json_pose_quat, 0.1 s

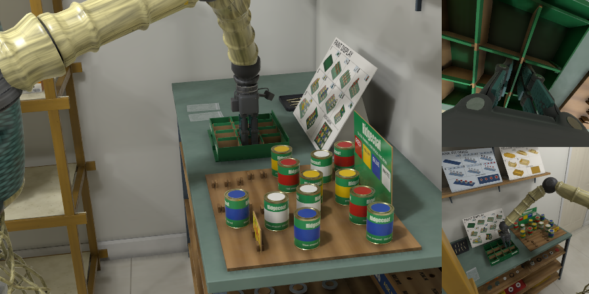R 863 -49 890, 0 0 -100, -53 -85 0, 20. Base. Camera -255 -1405 1574, 55 74 -37, 79 -61 -5
{"arm": {"position": [0.863, -0.049, 0.890], "rotation": [0.000, -0.962, 0.274, -0.001], "gripper": 0.020}, "base": [0.000, 0.000, 0.000]}

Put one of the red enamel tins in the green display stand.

{"arm": {"position": [0.862, -0.050, 0.913], "gripper": 0.060}}
